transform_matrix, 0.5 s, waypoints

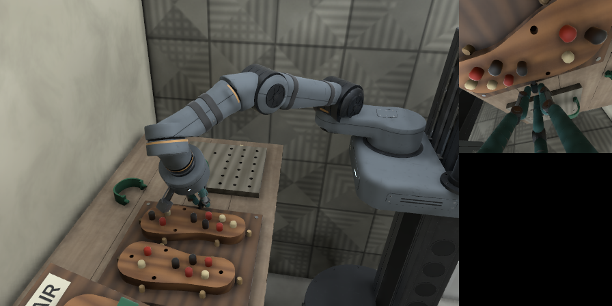R 540 204 37, -7 -49 -87, 92 30 -25, 19. Camera 340 926 648, 15 -83 -54, -98 -17 0
matrix: -0.379 0.922 -0.074 0.540 0.819 0.298 -0.491 0.204 -0.431 -0.246 -0.868 0.037; gripper: 0.019

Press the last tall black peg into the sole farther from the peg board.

matrix: -0.377 0.925 -0.047 0.542 0.882 0.344 -0.321 0.215 -0.281 -0.163 -0.946 0.046; gripper: 0.017
